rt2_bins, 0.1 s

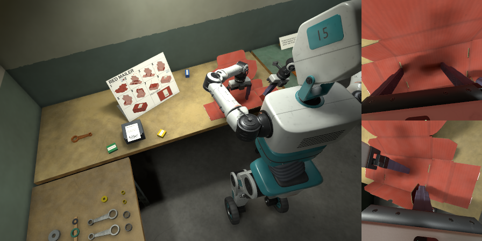R 457 -103 856, 7 36 -93, 13 -93 -35, 0. L 496 62 816, -11 -1 -99, 5 -100 0, 127. Base. Camera -380 553 1895, 60 -6 -80, -20 -98 -7

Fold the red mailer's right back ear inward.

0 139 115 130 115 126 126 255 128 128 128 128 128 128 0 128 128 128
